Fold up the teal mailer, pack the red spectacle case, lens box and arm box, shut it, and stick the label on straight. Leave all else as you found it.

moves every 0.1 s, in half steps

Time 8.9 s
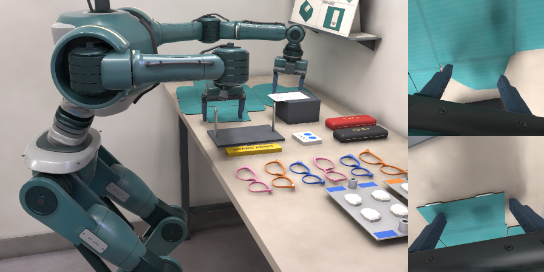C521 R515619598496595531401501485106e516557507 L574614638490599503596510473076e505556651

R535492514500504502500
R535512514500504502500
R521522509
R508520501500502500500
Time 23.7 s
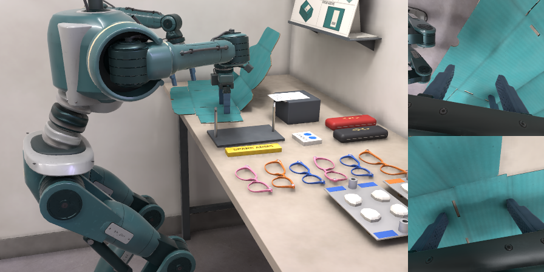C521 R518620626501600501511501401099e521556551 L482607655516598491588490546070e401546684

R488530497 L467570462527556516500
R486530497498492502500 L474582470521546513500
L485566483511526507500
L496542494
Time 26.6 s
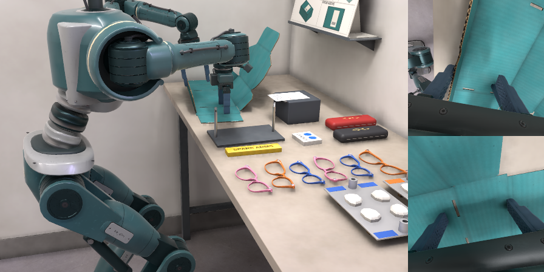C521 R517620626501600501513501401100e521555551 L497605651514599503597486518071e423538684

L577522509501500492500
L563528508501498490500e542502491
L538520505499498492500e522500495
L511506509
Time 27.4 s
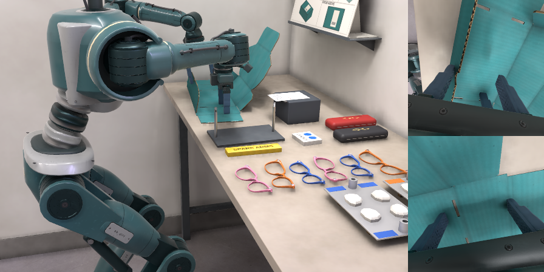C521 R517620626501600501513501401100e521556551 L497605663516599502597484516070e418541685

R490540499496498502500 L450498616500506500500e418524503
R492538499 L454506617500506498474e426522499
R496536498498500502500 L459528609501504492500e440528496
R498536498498502502500 L470548596501502490472
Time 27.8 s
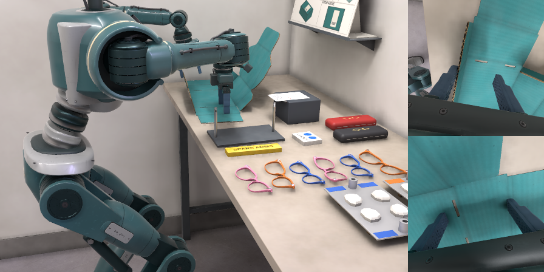C521 R517620626501600501512501401100e521555551 L487607688519598502597481512056e402547685

L497546574502500494500
L527532550502500498483
L559510510499500512500
R498536498498502502500 L576496475498500524500
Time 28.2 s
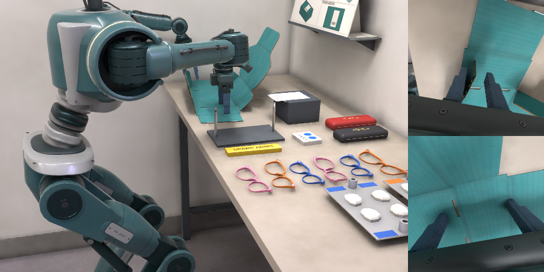C521 R517620626501600501512501401100e521556551 L491613698518598502598482511030e408547685

L568494439498500528500e616464492
L541498417498500526500e587472488
L505504420497500516500e534486494
L476510433498500506500e490496501
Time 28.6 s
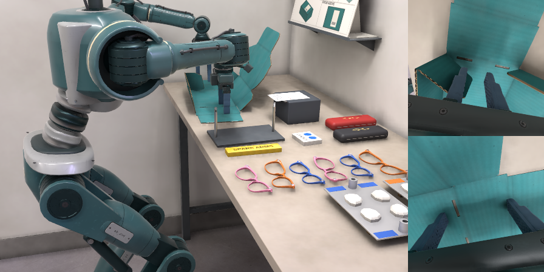C521 R517620626500600501512501401100e521555551 L500612682501600500599499511030e426541684

L457512455
L456510467
L471508484
hold
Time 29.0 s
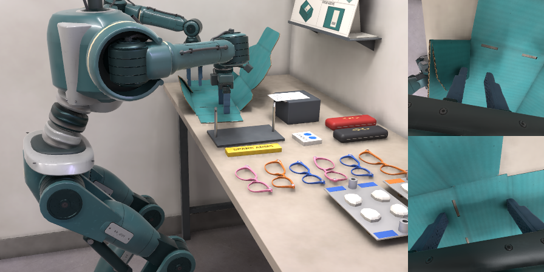C521 R517620626500600501512501401100e521556551 L491613675501600500599499511030e419542685

L500504502
L504500504
L523486518
L542468533500500500520
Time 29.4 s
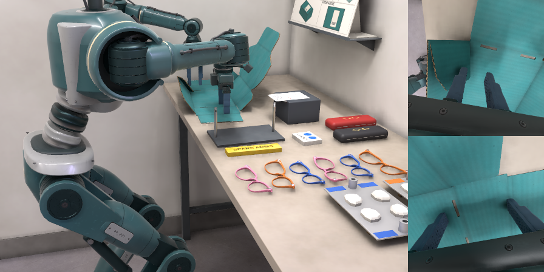C521 R517620626501600501512501401100e521556551 L493612676500600500599500511030e420541685

L543450543
L535440548500500498540
L542440553500500500540e537476489
L549450551498500502540e551474485
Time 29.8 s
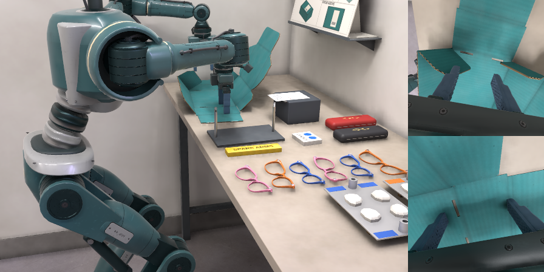C521 R517620626501600501512501401100e521556551 L501599686501600500599499512059e427537683

L536472530498500502540
L513494511500500502538
hold
hold
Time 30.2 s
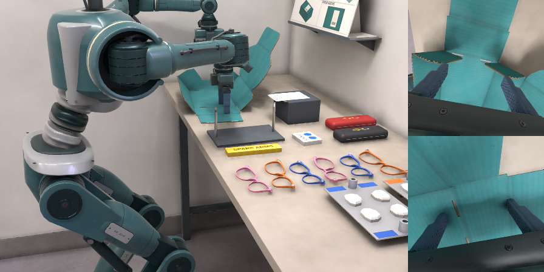C521 R517620626500600501512501401100e521556551 L506595690500600500599500512095e432535681

hold
hold
L502506504
L504508506
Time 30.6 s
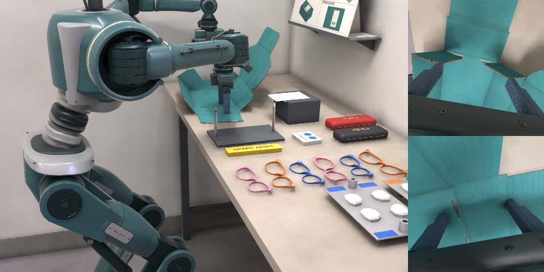C521 R517620626500600501512501401100e521556551 L506595690500600500599500512106e432535681

L504508504500500500500
hold
hold
L502504504500500502504
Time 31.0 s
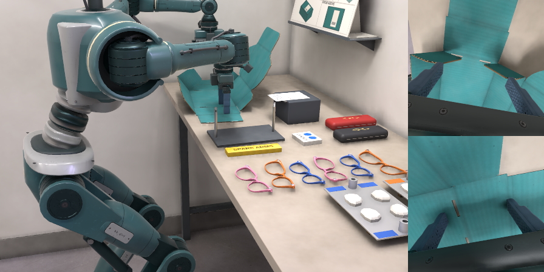C521 R517620626500600501512501401100e521556551 L506596690500600500599500512106e432536681

L506506504497500516500
L510510503496498528500
L510518499497498520500
L502526500
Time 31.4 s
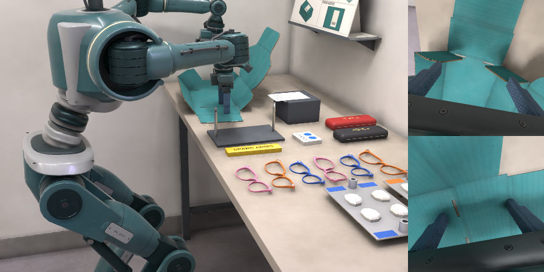C521 R517620626500600501512501401100e521556551 L507597690487599498598514512110e441536678

L490520501500500502500
L480520501
L484522501500500496500
L492524503499500488500
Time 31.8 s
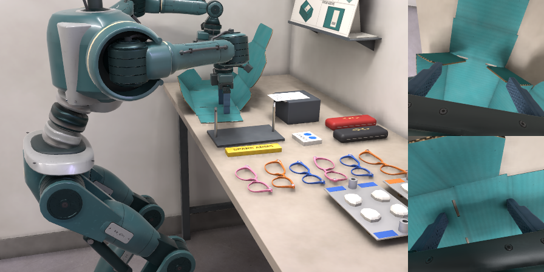C521 R517620626501600501512501401100e521556551 L505598690490600499599510513109e436537680

L498524502501500486500
L500524502501500486483
L500526498
R496532496500502498470 L498530498498502502463
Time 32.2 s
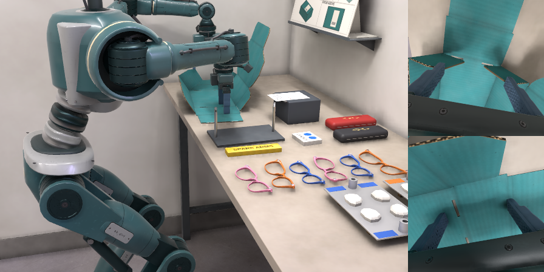C521 R517620626501600501512501401100e521556551 L505600690501600500599499513095e430538682

R491516489509496485500 L498532496498502502500e498502500
R485496479522492472500 L498536496500500502472
R487480485532488468500 L500538496500500500500
R501468490534486464500 L500538496498502500486
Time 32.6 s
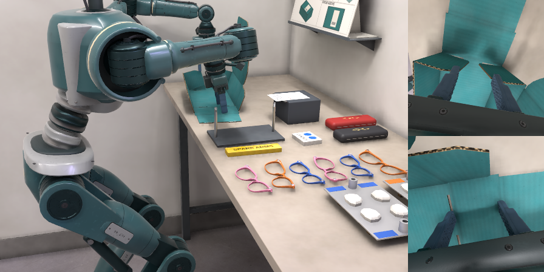C521 R515618622518597516519512403070e526550543 L505602689503600501599497512055e429538683

R524468498532486464500 L500542494498502500500
R538476505530488466500 L500542494498502500500
R530490506519492479500 L498542496498502502500
R512500505 L498542498
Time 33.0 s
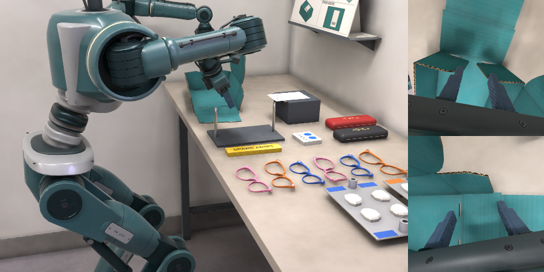C521 R521612622538585537532526409070e529544536 L505603688506600501599494511042e428539683

R504504504500500498500
R504504504500500500500
hold
hold
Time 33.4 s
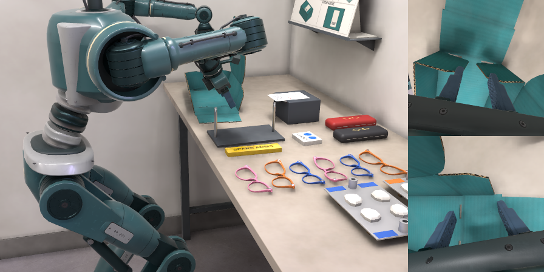C521 R521612622538584538533526409070e530544536 L505603688506600501599494511042e427539683

R514508503500502500500 L494546498
R528512502498504502500 L492552497
R540512505 L490552497
R545510511
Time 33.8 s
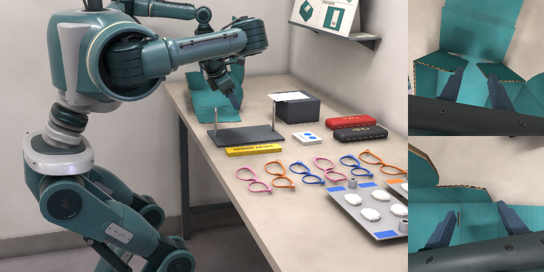C521 R526613622538585537531526408070e530545535 L505603687507600501599493511042e427539683

R531508518500500500500
R509504521
R483502519
R463500513
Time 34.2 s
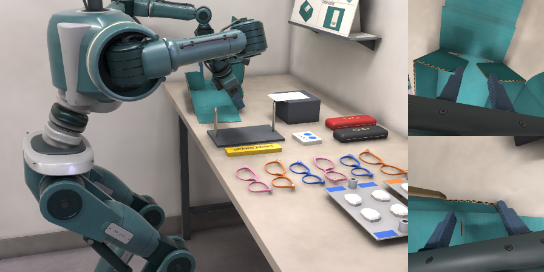C521 R529613625539585537531526408070e529546536 L505603687507600501599493511042e427539683

R447496524
R441496544
R451500569
R470502584
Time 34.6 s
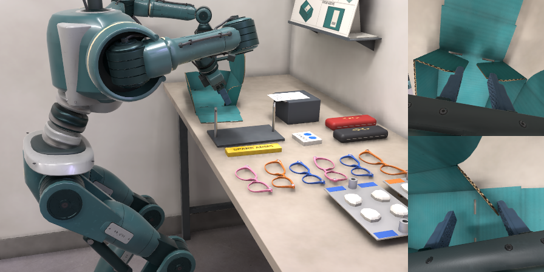C521 R517612633539585536531525408070e524546546 L505603687507600501599493511041e427539683

R490502589
R508506584
R527510572
R538512556
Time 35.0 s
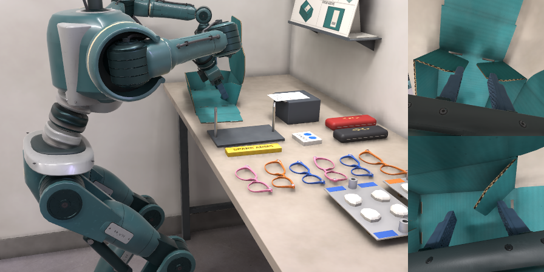C521 R518612650538585536531526408070e514551559 L505603687507600501599493511042e427539683

R530510534
hold
hold
R502504500
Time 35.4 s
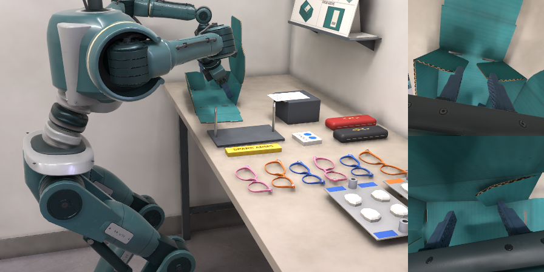C521 R521613653538585537531526408070e512552561 L505603687507600500599493511042e427539683

R479500481
R453492457498500502490
R444472442491504513500
R444452438480510525500
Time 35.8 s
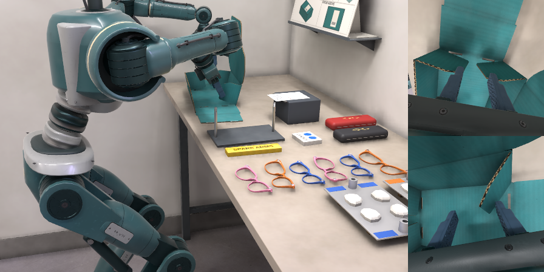C521 R512609645536587535529525408060e516547556 L505603687507600500599493511042e427539683

R447446429468514538500
R446450417461516545500
R442464410464516536500
R434480408473512522500
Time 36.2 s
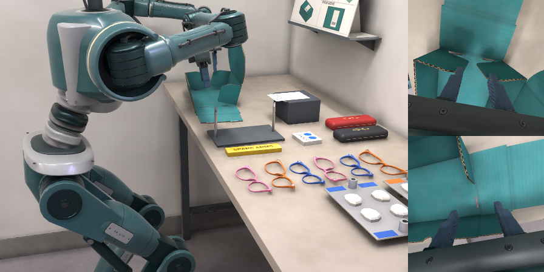C521 R500598626513599510514508401060e520542551 L505603687507600500599493511042e427539683

R428502413484508501500
R428524419491506485500
R446560437495502480500
R475588462497500484500
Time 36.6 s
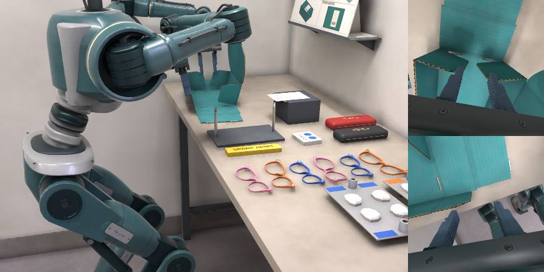C521 R486603609520598503510501401060e521540549 L505603687507600500599493511042e427539683

R513576485
R548546503498500504500
R571514519497500514500
R581492537497500520500
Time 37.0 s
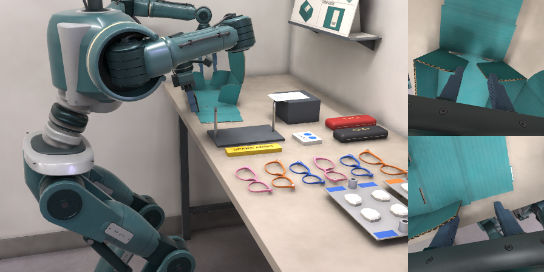C521 R493613608519598502510500401060e524545546 L505603687507600500599493511041e427539683

R566488562497502522500
R544492581497502522500
R508500590497500518500
R478508586499500514500
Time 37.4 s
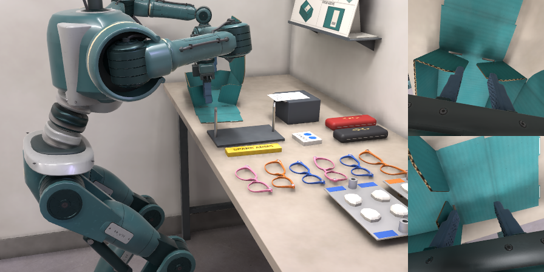C521 R503611623503600500510499400059e520550552 L505603686507600501599493511041e427539683

R458512567501500508500
R457514545
R472512526
R491506511
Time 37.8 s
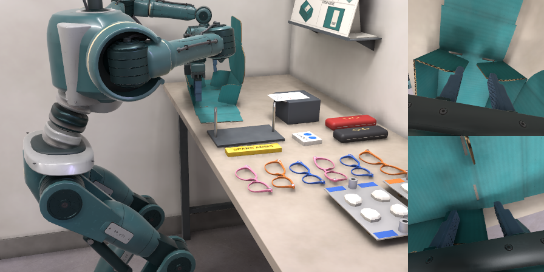C521 R494613633500600500510500400059e512552561 L505603686507600500599493511042e427539683

R500504504
R504502502
R519482491
R536458476
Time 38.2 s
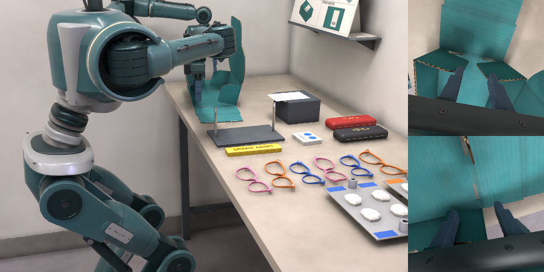C521 R495611632500600500510500400060e513551559 L505603686507600500599493511042e427539683

R534438462
R523430452500500498500
R534458432502498498500
R550500410504494502500
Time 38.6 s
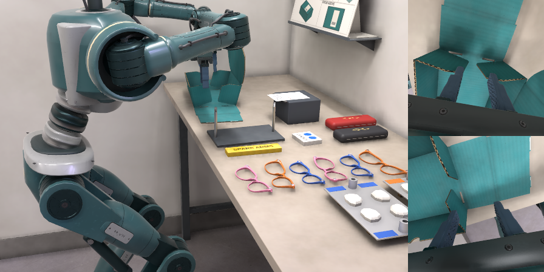C521 R502598620502600502511502401060e523543547 L505603686507600500599493511042e427539683

R552540404506494504500
R542568409506494504500
R529590424504494504500
R520600441502494504500
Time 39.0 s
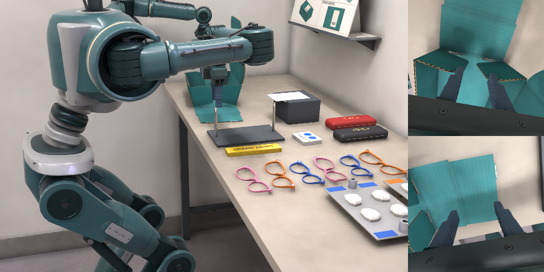C521 R511610600500600508515508401060e534550524 L505603686507600500599493511042e427539683

R512578469
R505548492
R502524502
hold
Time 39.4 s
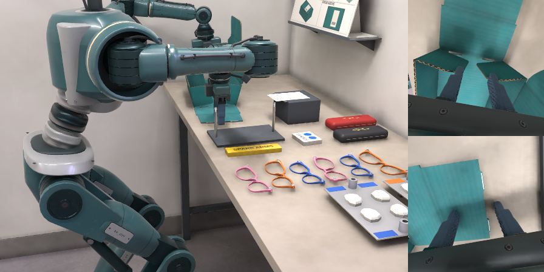C521 R512620595499600508517508402059e535555520 L505603686507600500599493511042e427539683

R502520504500500502500
hold
R502518504
R505512510 L491552513
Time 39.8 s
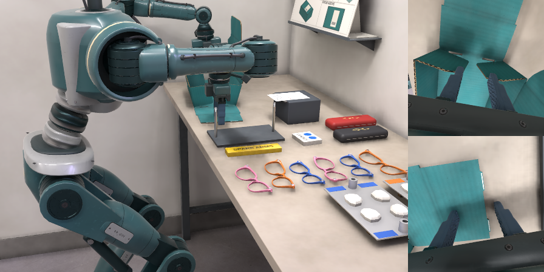C521 R512620595499600507517507402060e535555521 L505603686507600500599493511042e427539683

R507506516502498502500 L491554517
R508506526 L489556517
R506506534504498498500 L491556515
R504506528507498482500
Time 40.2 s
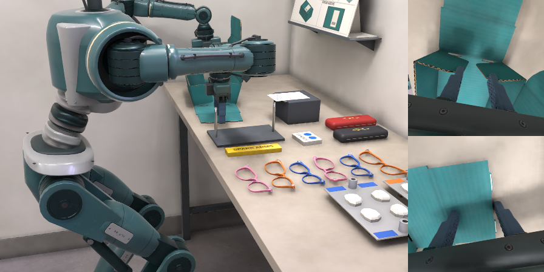C521 R513620599501600508518508402061e534556523 L505603687507600500599493510041e427539683

R503504518508500465500 L491556511
R507504514506514476500
R511506513504526500500
R507508512499522544500
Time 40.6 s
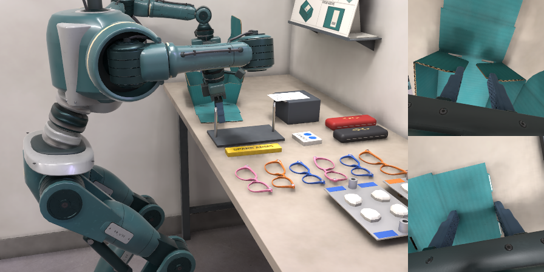C521 R514620599510599508507507401061e534553526 L505603688507600501599493510041e427539683

R503506510497508578500
R501502510500488558500
R497500510501474516500
R497496510499478490500
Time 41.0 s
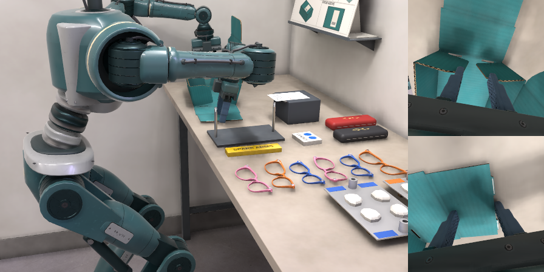C521 R513619599480598504514507401061e534560523 L505603688507600501599493511041e427539683

R499486510499490484500
R501478514499498482500
R501472518497498478500
R500462528497498480500
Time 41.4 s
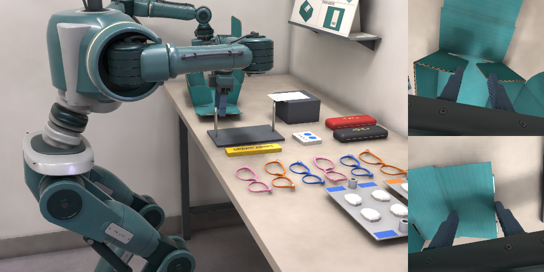C521 R513614600494600501518502402061e534554527 L505603688507600501599493510041e427539683

R499452540497500484500
R498452556
R497460568
R495476575
